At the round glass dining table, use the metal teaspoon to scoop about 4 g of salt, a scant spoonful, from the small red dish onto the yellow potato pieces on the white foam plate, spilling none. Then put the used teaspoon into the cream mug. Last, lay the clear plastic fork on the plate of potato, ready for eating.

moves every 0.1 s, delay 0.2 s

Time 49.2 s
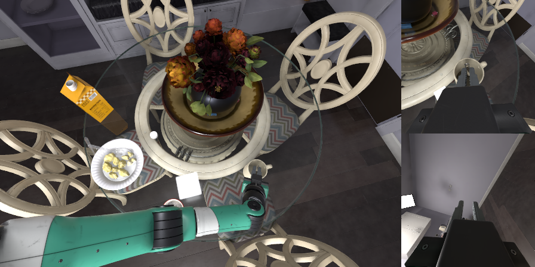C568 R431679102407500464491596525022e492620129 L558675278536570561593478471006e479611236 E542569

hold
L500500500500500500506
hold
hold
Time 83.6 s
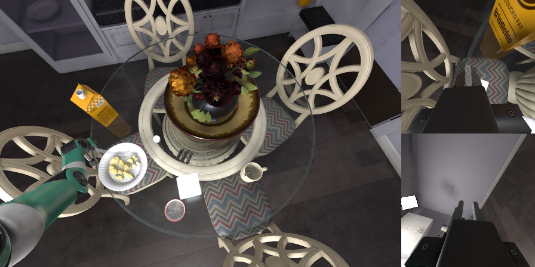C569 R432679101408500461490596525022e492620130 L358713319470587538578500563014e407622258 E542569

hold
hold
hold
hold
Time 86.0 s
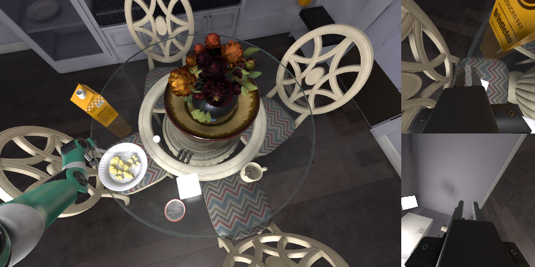C569 R432679101408500461490596525022e492620130 L358713319470587538578500563014e407622258 E542569

hold
L499499501500502500500
L497498502500504500500
L495498504500507500500
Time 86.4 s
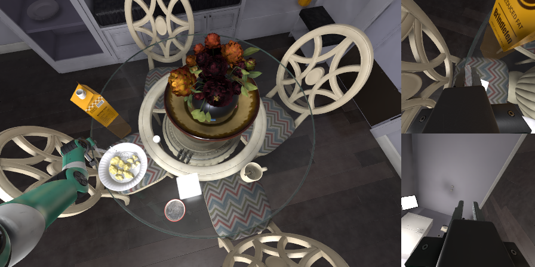C569 R432679101408500461490596525022e492620130 L358713319470587538578500563014e407622258 E542569

L492498506500510500500
L490498507500513500500
L489497507500513500500
L490495506500512500500
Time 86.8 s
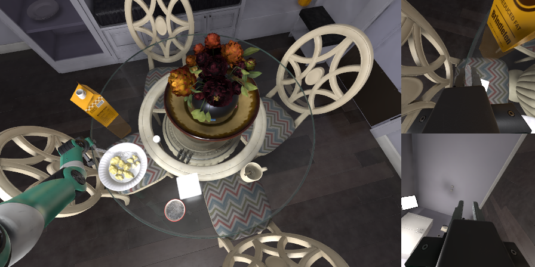C569 R432679101408500461490596525022e492620130 L358713320471587539581500559014e405621258 E542569

L492491504501508501500
L495486503502505501500
L498478501503502502500
L500470499504500502500
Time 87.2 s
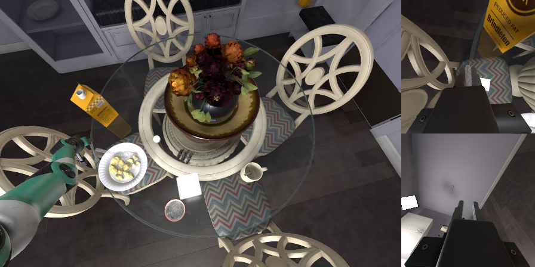C569 R432679101408500461490596525022e492620130 L354712322477587543588500547014e400618261 E542569

L503465495505499503500
L508466489505497503500
L517474478505493503500
L525483466503489502500
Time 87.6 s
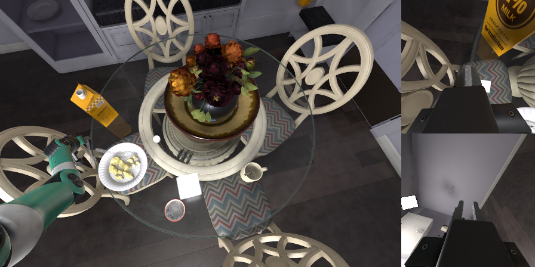C569 R432679101408500461490596525022e492620130 L354704322476585546589500546014e405623254 E542569

L533492456502486501500
L537497449501484501500
L539500447501483501500
L539502447501483500500
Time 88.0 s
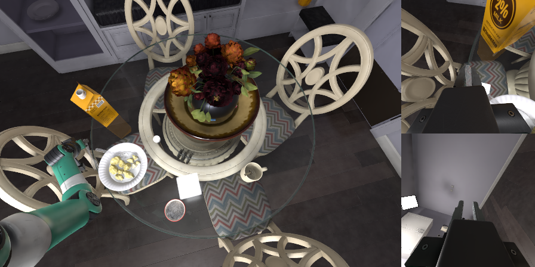C569 R432679101408500461490596525022e492620130 L360697314470583547585500553014e417628242 E542569

L533506453500485500500
L526509462499488498500
L517511475497492498500
L509511486497495497500
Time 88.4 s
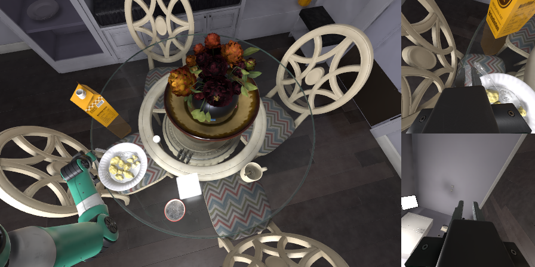C569 R432679101408500461490596525022e492620130 L371698298462582542574500567014e431629227 E542569

L504508494
hold
hold
hold
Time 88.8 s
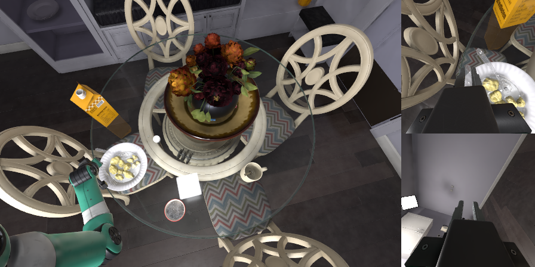C569 R432679101408500461490596525022e492620130 L375701292461584537569500572014e433628223 E542569

hold
hold
hold
hold
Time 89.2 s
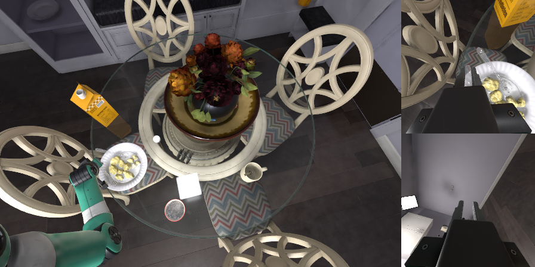C569 R432679101408500461490596525022e492620130 L376701292461585537569500572014e433629223 E542569

hold
hold
hold
hold
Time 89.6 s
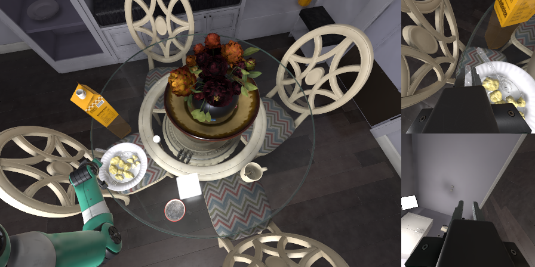C569 R432679101408500461490596525022e492620130 L376701292461585537569500572014e433629223 E542569

hold
L500502500
L500504500
L500507500
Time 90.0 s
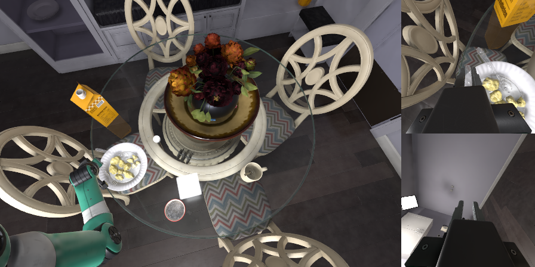C569 R432679101408500461490596525022e492620130 L376701292461585537569500572014e433629223 E542569

L500510500
L500510500
L500508500
L500505500
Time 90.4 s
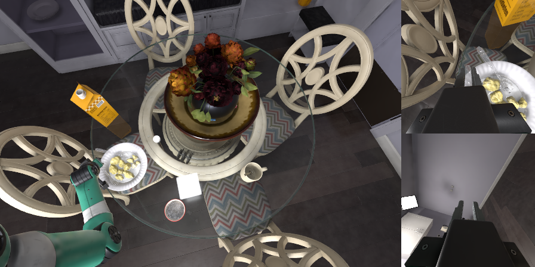C569 R432679101408500461490596525022e492620130 L376703292461585537569500572014e433629223 E542569

hold
hold
hold
hold
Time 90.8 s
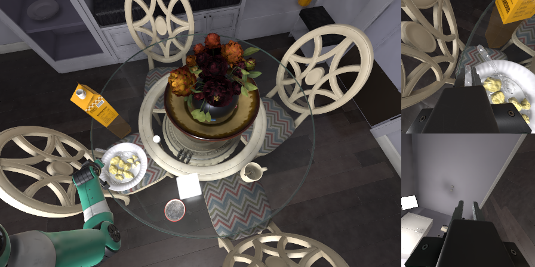C569 R432679101408500461490596525022e492620130 L376705292461585537569500572014e432629224 E542569

L500500500500500500510
hold
hold
hold
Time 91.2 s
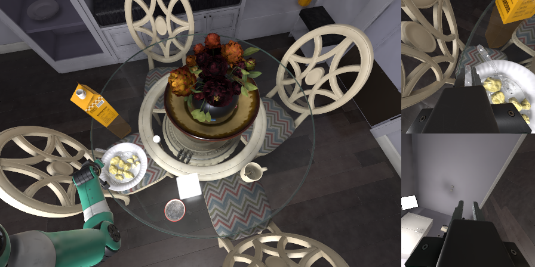C569 R432679101408500461490596525022e492620130 L376705292461585537569500572014e432629224 E542569

hold
hold
hold
L500499500
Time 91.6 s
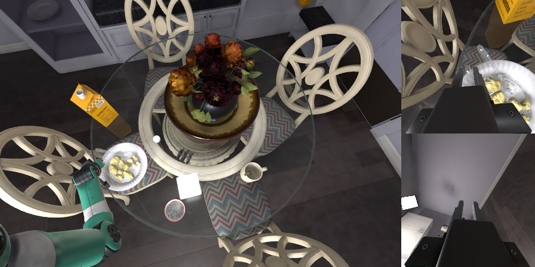C569 R432679101408500461490596525022e492620130 L376705292461585537569500572024e432629224 E542569

L500497500
L500491500
L500485500500500500503
L501476499502500501500
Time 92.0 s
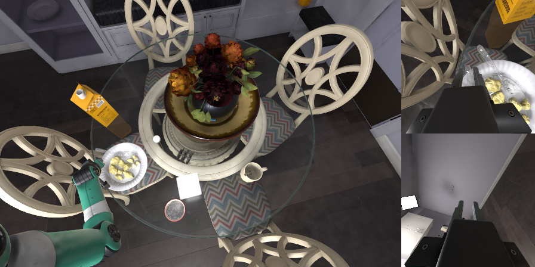C569 R432679101408500461490596525022e492620130 L375705292461585537569500572024e432629224 E542569

L502469497503500502509
L504459495506500504500
L505450493509500506505
L506445492510500508500
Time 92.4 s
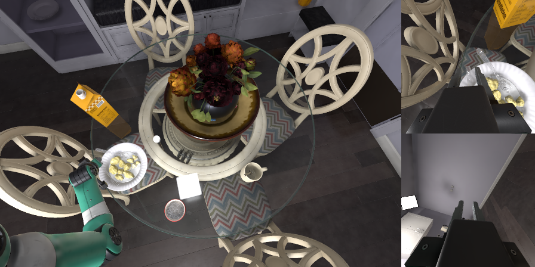C569 R432679101408500461490596525022e492620130 L376700292461584537569500572033e434628222 E542569

L507444491511500508500
L506451492509500507500
L505462493507500505500
L503476496505500503500
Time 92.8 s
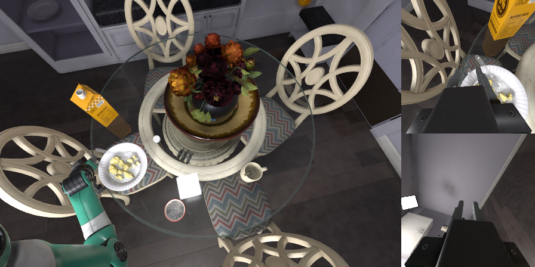C569 R432679101408500461490596525022e492620130 L377683290455578545569498572038e440626213 E542569

L501487498503500502503
hold
L500498500
hold
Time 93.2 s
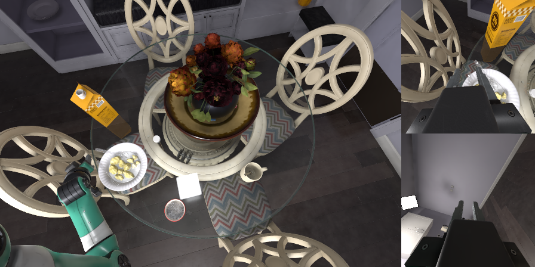C569 R432679101408500461490596525022e492620130 L379674288452573550569496572038e444624208 E542569

hold
hold
hold
hold
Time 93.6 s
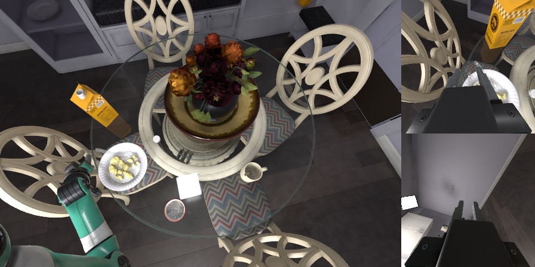C569 R432679101408500461490596525022e492620130 L379673288452572550569496572041e444623208 E542569

hold
hold
hold
hold
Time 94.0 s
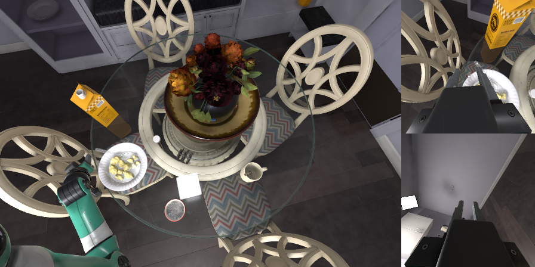C569 R432679101408500461490596525022e492620130 L379673288452572550569496572041e444623208 E542569

hold
hold
hold
hold
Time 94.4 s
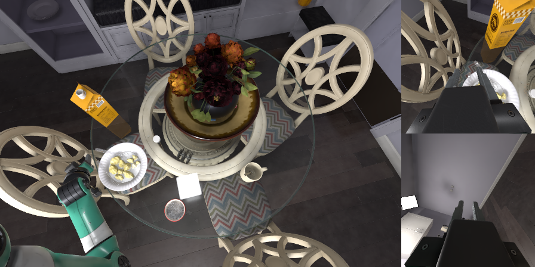C569 R432679101408500461490596525022e492620130 L379673288452572550569496572041e444623208 E542569

hold
hold
hold
hold
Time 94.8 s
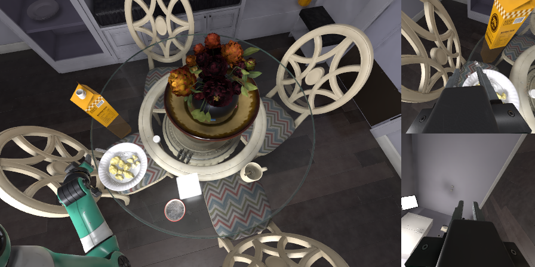C569 R432679101408500461490596525022e492620130 L379673288452572550569496572041e444623208 E542569

hold
hold
hold
hold
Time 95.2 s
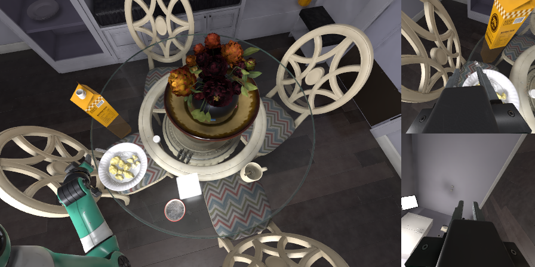C569 R432679101408500461490596525022e492620130 L379673288452572550569496572041e444623208 E542569

hold
hold
hold
hold
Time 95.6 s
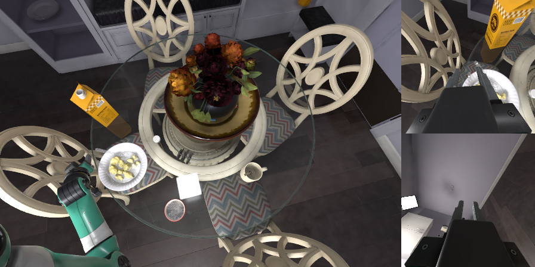C569 R432679101408500461490596525022e492620130 L379673288452572550569496572041e444623208 E542569

hold
hold
hold
hold
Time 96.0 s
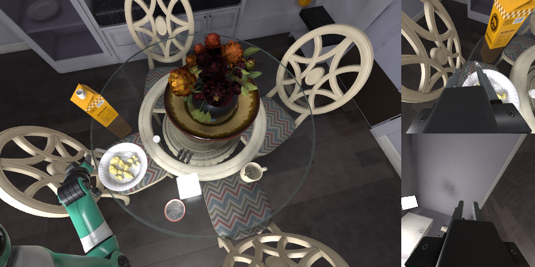C569 R432679101408500461490596525022e492620130 L379673288452572550569496572041e444623208 E542569

hold
hold
hold
hold
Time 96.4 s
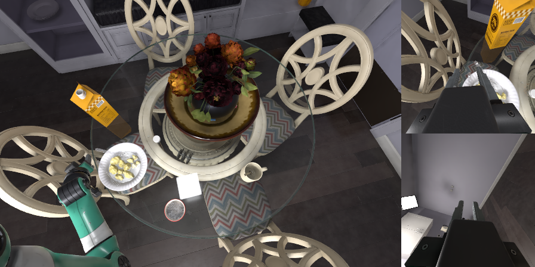C569 R432679101408500461490596525022e492620130 L379673288452572550569496572041e444623208 E542569

hold
hold
hold
hold
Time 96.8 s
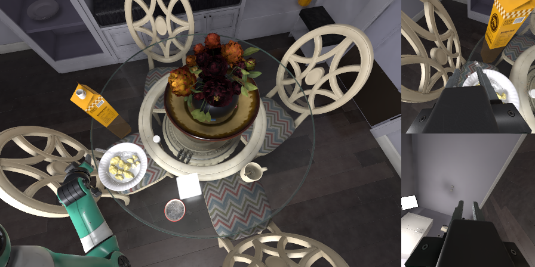C569 R432679101408500461490596525022e492620130 L379673288452572550569496572041e444623208 E542569

hold
hold
hold
hold
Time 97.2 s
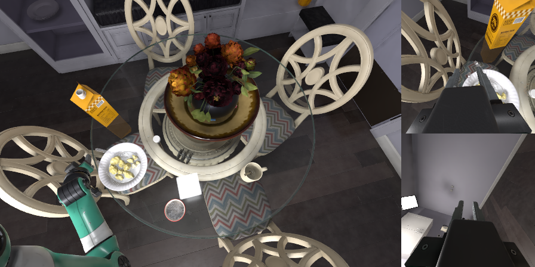C569 R432679101408500461490596525022e492620130 L379673288452572550569496572041e444623208 E542569

hold
hold
hold
hold
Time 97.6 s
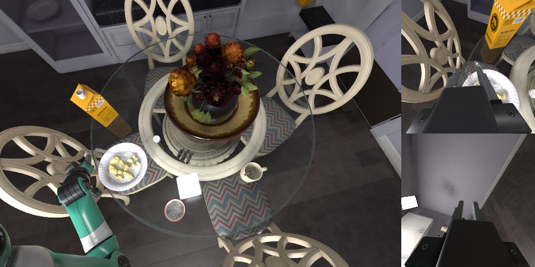C569 R432679101408500461490596525022e492620130 L379673288452572550569496572041e444623208 E542569

hold
hold
hold
hold
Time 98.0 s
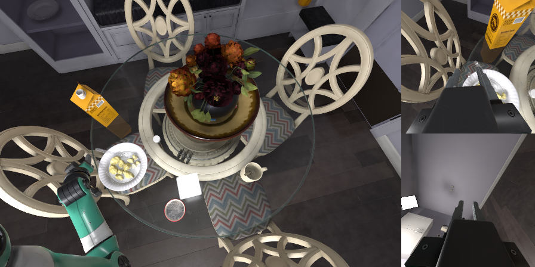C569 R432679101408500461490596525022e492620130 L379673288452572550569496572041e444623208 E542569

done
